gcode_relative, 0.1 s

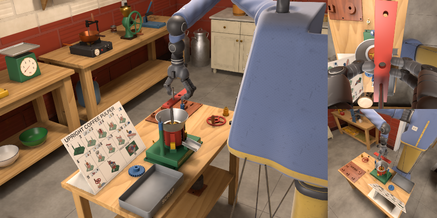R 556 -221 316, -1 0 -100, -100 7 1, 34, tips 0 -29 158, 15 28 159, -15 28 159. Base. Camera -177 1094 1057, 47 -75 -47, -86 -50 -6

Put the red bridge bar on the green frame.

G91 G1 X1.7 Y4.4 Z-4.2 A0.3 B0.0 C0.5 S18.9
